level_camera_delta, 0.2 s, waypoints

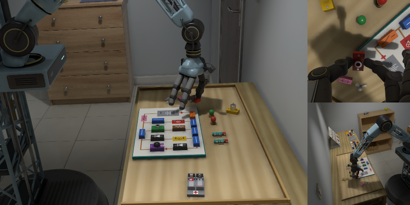R 136 633 1359, 1 100 0, -74 0 -68, 23, tips 0 -25 175, 30 106 171, 0 21 177, -30 104 172. Base. Camera 708, -2 43 90, 100 6 0

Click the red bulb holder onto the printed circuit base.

R472496448500461501485t500511497i500495503m500483494r500495502 B501500500
